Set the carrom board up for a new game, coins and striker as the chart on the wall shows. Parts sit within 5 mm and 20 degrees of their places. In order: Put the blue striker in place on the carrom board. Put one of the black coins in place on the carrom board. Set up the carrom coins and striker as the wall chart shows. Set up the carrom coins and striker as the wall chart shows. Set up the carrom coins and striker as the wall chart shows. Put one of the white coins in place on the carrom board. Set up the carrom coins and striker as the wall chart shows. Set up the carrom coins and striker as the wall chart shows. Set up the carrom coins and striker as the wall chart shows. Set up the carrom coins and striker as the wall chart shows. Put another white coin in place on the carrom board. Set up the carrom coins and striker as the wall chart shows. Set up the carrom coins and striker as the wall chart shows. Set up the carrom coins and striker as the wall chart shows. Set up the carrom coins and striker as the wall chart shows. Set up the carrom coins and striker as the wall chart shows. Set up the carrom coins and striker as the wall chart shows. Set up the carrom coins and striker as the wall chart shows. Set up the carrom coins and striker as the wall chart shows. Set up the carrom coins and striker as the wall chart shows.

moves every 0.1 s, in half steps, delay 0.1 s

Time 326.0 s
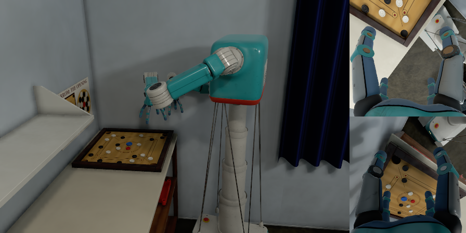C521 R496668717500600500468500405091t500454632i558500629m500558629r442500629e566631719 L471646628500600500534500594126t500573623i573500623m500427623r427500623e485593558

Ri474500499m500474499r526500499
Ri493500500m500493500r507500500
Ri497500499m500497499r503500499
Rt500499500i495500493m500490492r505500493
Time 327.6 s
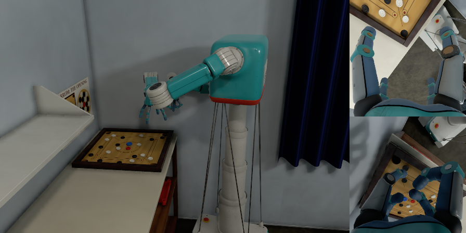C521 R496668717500600500468500405012t500486626i520500591m500511596r480500591e566631719 L471646628500600500534500594126t500573623i573500623m500427623r427500623e485593558

Rt500492500m500492501
Rt500498498m500493501
Rt500502497m500495502
Rt500504497m500498504
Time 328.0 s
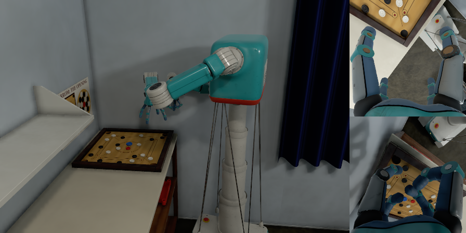C521 R496668717500600500468500405009t500479625i520500591m500502598r480500591e566631719 L471646628500600500534500594126t500573623i573500623m500427623r427500623e485593558

Rt500505496m500500505
Rt500505496m500501505
Rm500501505
Rm500502505
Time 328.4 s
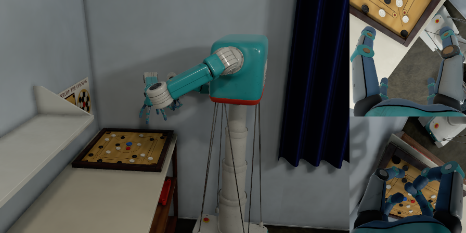C521 R496668717500600500468500405004t500485620i520500591m500503603r480500591e566631719 L471646628500600500534500594126t500573623i573500623m500427623r427500623e485593558

Rm500502505
R502496498m500503505
R502494498t500500501m500503505
Rt500499501m500503505
R502496500t500499501m500503505
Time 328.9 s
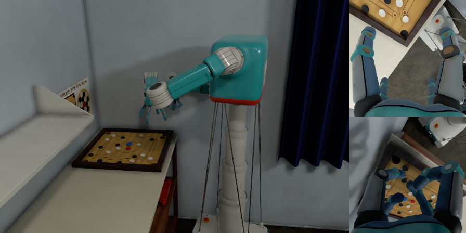C521 R496667716500600500468500405009t500485621i520500591m500507613r480500591e566631719 L471646628500600500534500594126t500573623i573500623m500427623r427500623e485593558

Rm500503505
Rm500503505
Rm500504505 B499500501
Rm500505505 B491500508
Rm500505504 B478500520
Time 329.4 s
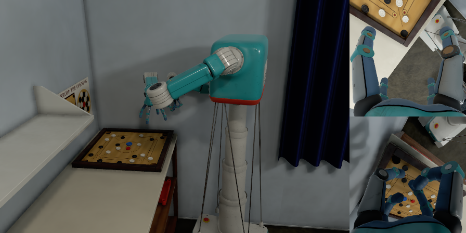C521 R496667716500600500468500405014t500485621i520500591m500512619r480500591e567631719 L471647628500600500534500594126t500573623i573500623m500427623r427500623e486593558

R508494496m500504503 L510494494 B465499533
B454499544
R506494496 B446500552
B441501560
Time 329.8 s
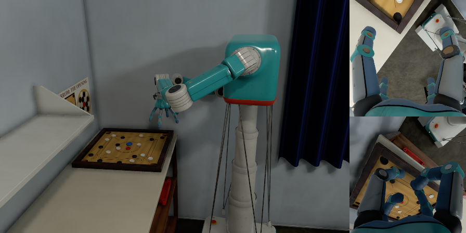C521 R507667704500600500476500403018t500485621i520500591m500516623r480500591e574631714 L489646614500600500525500597126t500573623i573500623m500427623r427500623e506593547

L500496500 B441501565
R500498500 B445502567
B453503564
B463503559
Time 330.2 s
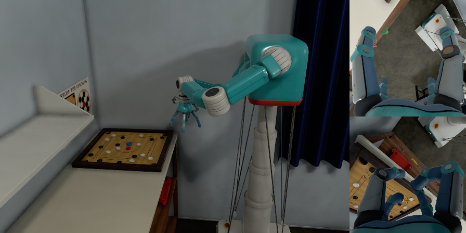C521 R523667688500600500488500401018t500485621i520500591m500516623r480500591e589631707 L517646597500600500513500599126t500573623i573500623m500427623r427500623e541593533

B477504548
B491504535
B500504525
R496500502 B505504521
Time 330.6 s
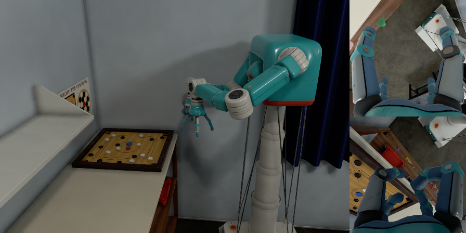C521 R525667676500600500499500400018t500485621i520500591m500516623r480500591e590631701 L528646585500600500503500600126t500573623i573500623m500427623r427500623e563593523

L500498502 B510504526
B514506530
B518507533
B522508539
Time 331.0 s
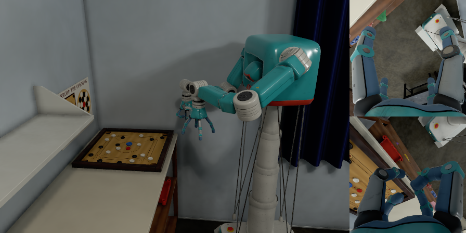C521 R515667664500600500510500401018t500485621i520500591m500516623r480500591e577631696 L528646573500600500491500600126t500573623i573500623m500427623r427500623e571593516

B525509546
B528510549
B530512550
R500498498 B532514554
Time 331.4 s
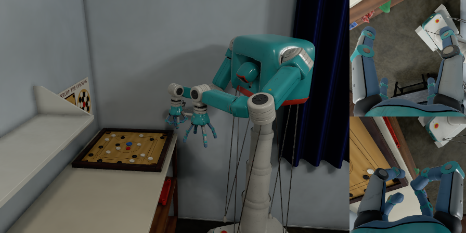C521 R500667643500600500528500404018t500485621i520500591m500516623r480500591e559631687 L530646556500600500474500596126t500573623i573500623m500427623r427500623e580593509

B534516557
B535518559
L502498498 B536520559
B536522558
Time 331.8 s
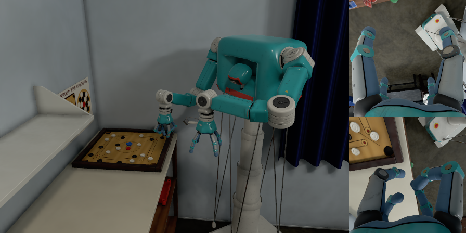C521 R486667612500600500549500413018t500485621i520500591m500516623r480500591e534631669 L535646535500600500452500588126t500573623i573500623m500427623r427500623e595593500

B535524557
B534526554
R502498500 B533528550
B530530543
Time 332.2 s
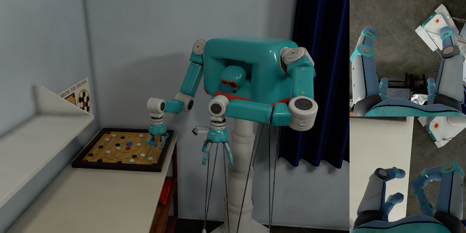C521 R479667579500600500568500426018t500485621i520500591m500516623r480500591e512631645 L544646514500600500433500575126t500573623i573500623m500427623r427500623e611593494

B526531536
B523533529
B519535521
B515536512
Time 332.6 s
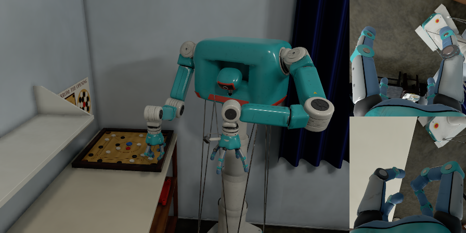C521 R478667554500600500579500439018t500485621i520500591m500516623r480500591e499631623 L553646501500600500422500563126t500573623i573500623m500427623r427500623e623593492

L500498502 B511537503
R502496504 B506538494
hold
R502496506
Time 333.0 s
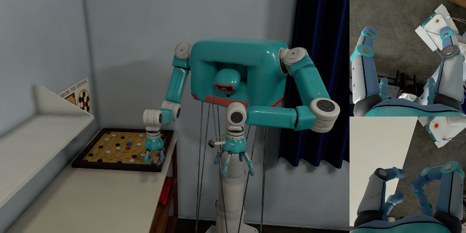C521 R478667545500600500582500443018t500485621i520500591m500516623r480500591e495631613 L555647496500600500419500559126t500573623i573500623m500427623r427500623e628593492

L500496504
hold
hold
hold
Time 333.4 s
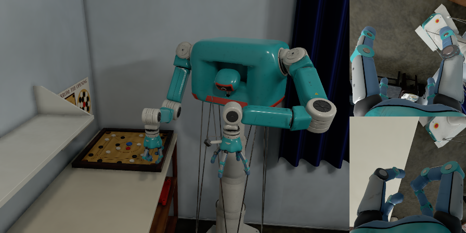C521 R477667548500600500580500440018t500485621i520500591m500516623r480500591e495631616 L553646497500600500421500561126t500573623i573500623m500427623r427500623e624593490

hold
hold
B500500500
hold
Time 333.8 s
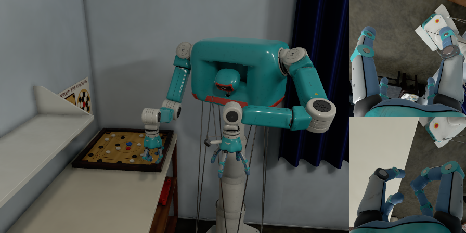C521 R476667548500600500580500440018t500485621i520500591m500516623r480500591e495631616 L552646497500600500421500561126t500573623i573500623m500427623r427500623e624593490

L500504500
R502496502e498510496 L504508504e502502496
R504494504e498516494 L506512504e500506494
Re496520494 L500516502e498512494
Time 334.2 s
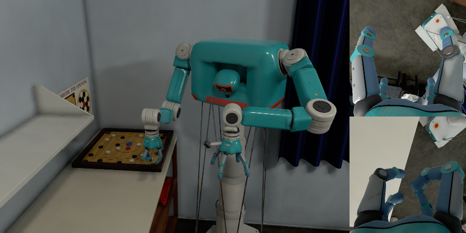C521 R477667548500600500580500440018t500485621i520500591m500516623r480500591e495633615 L553649497500600500421500561126t500573623i573500623m500427623r427500623e624594489

R498496500e494522494 L496524500e496518496
R498496500e486524496 L498528500e498524496
Re452518503 L502530502e500528498
Re426510509 L502532502e500530498
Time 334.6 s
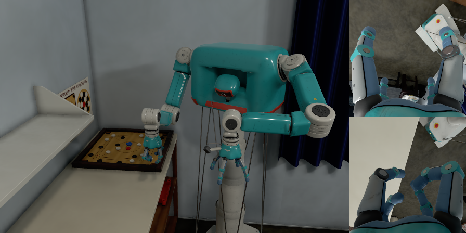C521 R476667548500600500580499440018t500485621i520500591m500516623r480500591e493636615 L552654497500600500421500561126t500573623i573500623m500427623r427500623e624597489

Re420506509 L500536502e500534498
Re430504505 L500538500e500536498
Re440502501 L502540500e500536498
Re448502499 L502538502e500536498
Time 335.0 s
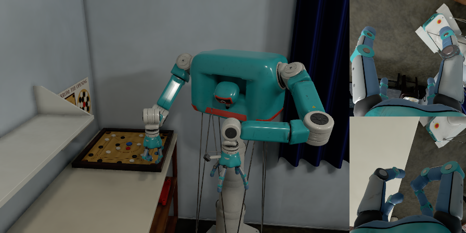C521 R476667548500600500580500441018t500485621i520500591m500516623r480500591e475638616 L552664497500600500421500561126t500573623i573500623m500427623r427500623e624606488

Re454504497 L500538502e500536498
Re460504495 L500538502e500536498
Re464504494 L502538500e500536498
Re468506492 L502536500e500534498
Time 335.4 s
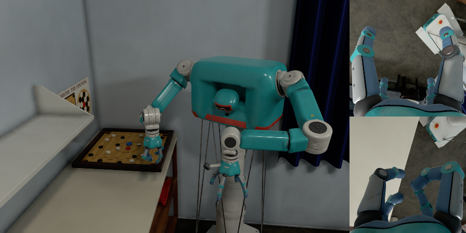C521 R476667548500600500580500440018t500485621i520500591m500516623r480500591e468639616 L552672497500600500421500561126t500573623i573500623m500427623r427500623e623612488

Re474506494 L500532502e500532498
Re478504494 L500526502e498528498
Re482504496 L500522502e500522498
Re486504496 L502520502e500518498
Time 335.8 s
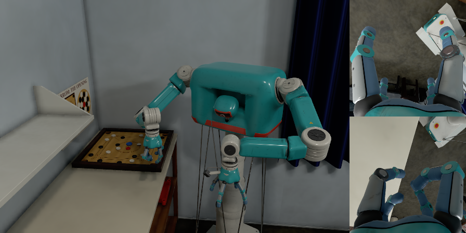C521 R476667548500600500580500441018t500485621i520500591m500516623r480500591e461640614 L552680497500600500421500561126t500573623i573500623m500427623r427500623e623620487

L502514502e500512498
L502510502e500510500
L500504502e500506500
Le500502500
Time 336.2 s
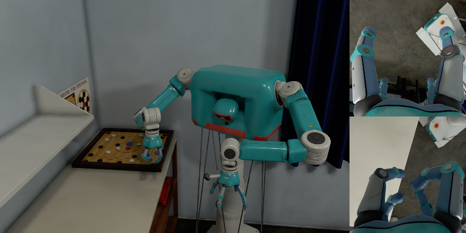C521 R476667548500600500580500441018t500485621i520500591m500516623r480500591e460641613 L552682497500600500421500561126t500573623i573500623m500427623r427500623e623622487

hold
hold
hold
R492506528496516506500e478494532
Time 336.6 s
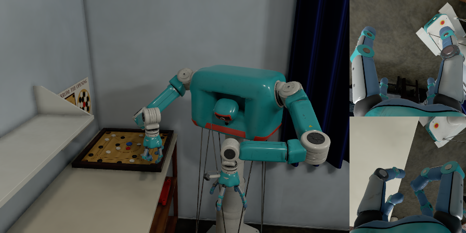C521 R476667548501600500580500441018t500485621i520500591m500516623r480500591e460641613 L552682497500600500421500561126t500573623i573500623m500427623r427500623e623622487

R481514558494534512500e459486567
R471520586492550514500e447478597
R467522602490560512500e454478613
R466526610488564510500e472494624
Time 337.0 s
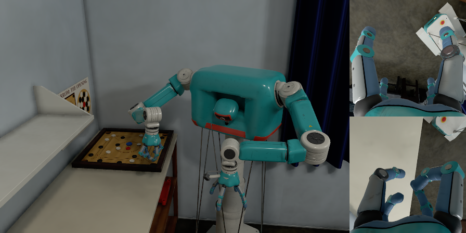C521 R472671562491600496560502420018t500485621i520500591m500516623r480500591e453638625 L552682497500600500421500561126t500573623i573500623m500427623r427500623e623622487

R465526608486562508500e494510626
R465526608484562506500
R463524607484562504500
R463524607484562502500
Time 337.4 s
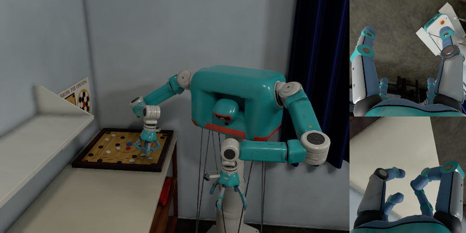C521 R463677588483598491512493401018t500485621i520500591m500516623r480500591e451638661 L552682497500600500421500561126t500573623i573500623m500427623r427500623e623622487

R463526609486564498500
R463526609488564490500
R461526607490562486500e550468617
R461526607490562490500e562472611
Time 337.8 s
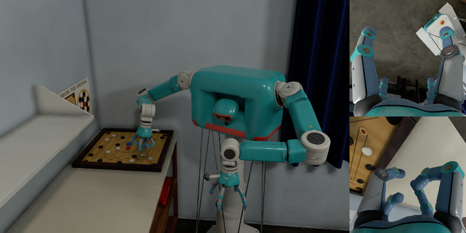C521 R455683608483598490470485406018t500485621i520500591m500516623r480500591e457634682 L552682497500600500421500561126t500573623i573500623m500427623r427500623e623622487

R463526607488562500500
R467528606494564520500
R469528606500564536500
R467526602500564536500
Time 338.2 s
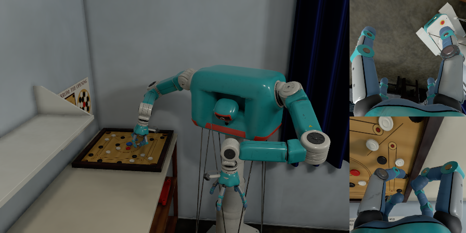C521 R447689631472596494432476431018t500485621i520500591m500516623r480500591e471628704 L552682497500600500421500561126t500573623i573500623m500427623r427500623e623622487

R465528604498564524500
R465528606492564512500
R463526605488564502500
R461524605484564494500
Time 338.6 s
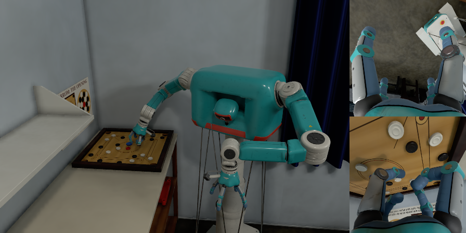C521 R439695654459591508412463471018t500485621i520500591m500516623r480500591e487631714 L552682497500600500421500561126t500573623i573500623m500427623r427500623e623622487

R461524605482564488500
R459526607480566484500
R459524603480564484500
R467520586482554488500
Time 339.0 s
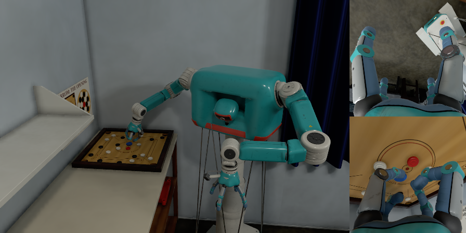C521 R431701677473596512407471521018t500485621i520500591m500516623r480500591e497633717 L552682497500600500421500561126t500573623i573500623m500427623r427500623e623622487

R475514568484542492500
R487506538492522496500
R496500512498506498500
R500498500500500500500
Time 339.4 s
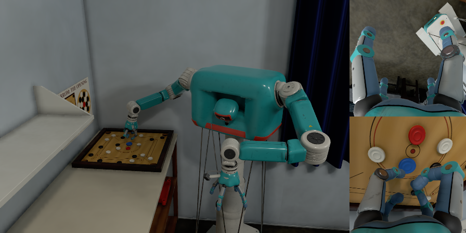C521 R427704689481598509414479546018t500485621i520500591m500516623r480500591e499635717 L552682497500600500421500561126t500573623i573500623m500427623r427500623e623622487

hold
R498502496500500498500
R482522478496498490500
R467542460492498482500
R474546468494500486500
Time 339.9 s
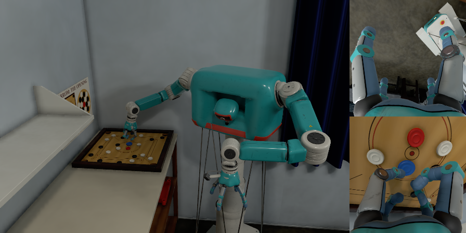C521 R425706687484598507413483546018t500485621i520500591m500516623r480500591e496636715 L553682497500600500421500561126t500573623i573500623m500427623r427500623e623622487

R492536488498500496500
R502520500
hold
Rt500501498
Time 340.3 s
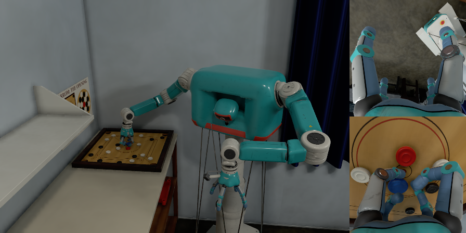C521 R422714683490599505412489546017t500485620i520500591m500516623r480500591e490641709 L553682497500600500421500561126t500573623i573500623m500427623r427500623e623622487

Rt500503496
Rt500502496
R502502500t500501499m500502501
R502504500m500503502
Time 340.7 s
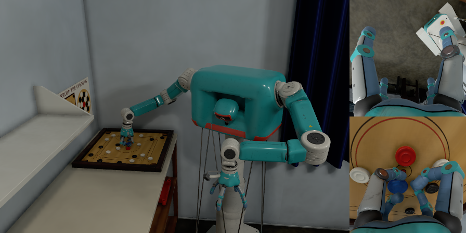C521 R422714683490599505412489546014t500488616i520500591m500516622r480500591e490641709 L552682497500600500421500561126t500573623i573500623m500427623r427500623e623622487

Rm500503503 L500498500
Rm500504504
Rm500505504
R500506500t500500501m500506503
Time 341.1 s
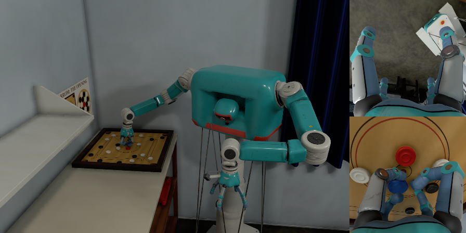C521 R422714683489599505412488546014t500488617i520500591m500516623r480500591e490641709 L553682497500600500421500561126t500573623i573500623m500427623r427500623e623622487

Rt500499501m500507503
Rt500499501m500508502
R502500500t500499501m500510502
R502494502t500499501m500511502
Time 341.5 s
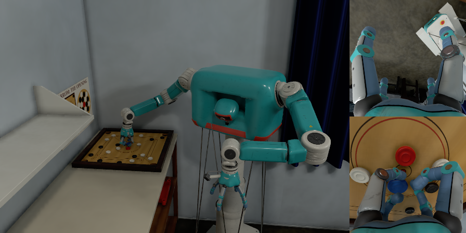C521 R422714683489599505412488546015t500487618i520500591m500515623r480500591e490641709 L553683497500600500421500561126t500573623i573500623m500427623r427500623e623622487

R504494512t500499501m500510501
R510494522t500499501m500502500
R518496536t500499502m500495499
R525498548m500492499
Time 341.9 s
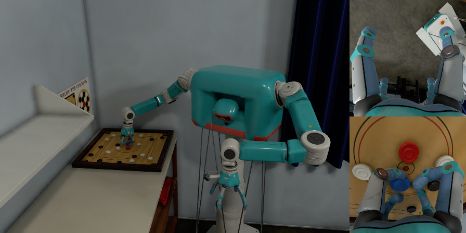C521 R423713685490599505412489546026t500486620i520500591m500525625r480500591e492640711 L552683497500600500421500561126t500573623i573500623m500427623r427500623e623622487

R527498552t500499501
R527498550m500496499
R523498544e522482520
R518498536
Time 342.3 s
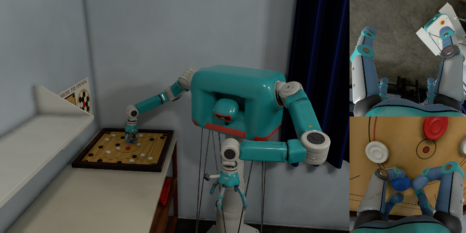C521 R429713695490599505412489546020t500485621i520500591m500518624r480500591e498637715 L552682497500600500421500561126t500573623i573500623m500427623r427500623e623622487

R514498526
R510498516
R504498508
hold
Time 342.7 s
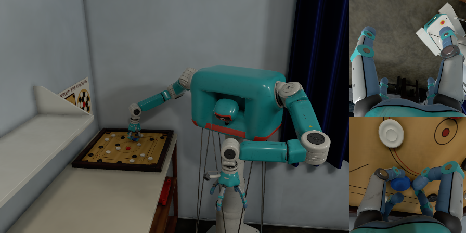C521 R432713701490599505412489546019t500485621i520500591m500517623r480500591e502635718 L552682497500600500421500561126t500573623i573500623m500427623r427500623e623622487

hold
hold
hold
R500486498
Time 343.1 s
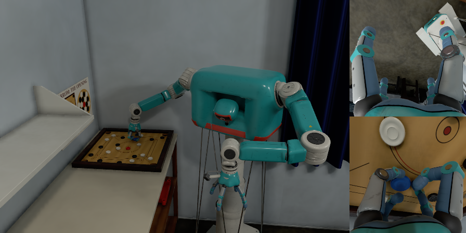C521 R432713702490599505412489546019t500485621i520500591m500517623r480500591e502634718 L552682497500600500421500561126t500573623i573500623m500427623r427500623e623622487

R498476494500498500500
R496474478500486500500
R491480460500474500500
R487488442500460500500
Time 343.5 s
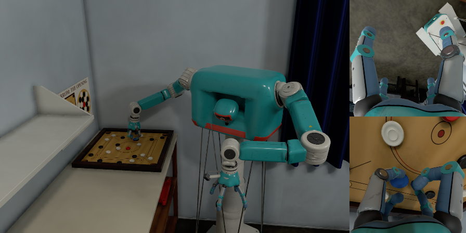C521 R431710699490599504410489543019t500485621i520500591m500517623r480500591e501633719 L552682497500600500421500561126t500573623i573500623m500427623r427500623e623622487

R483494430500452500500
R483498424500448500500
R483498426500450500500
R485496438500458500500
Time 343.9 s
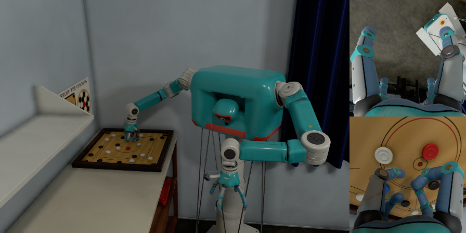C521 R428708685489599501401489510019t500485621i520500591m500517623r480500591e494632716 L552682497500600500421500561126t500573623i573500623m500427623r427500623e623622487

R489496452500466500500
R496498474500482500500
R498498492500494500500
R500498500
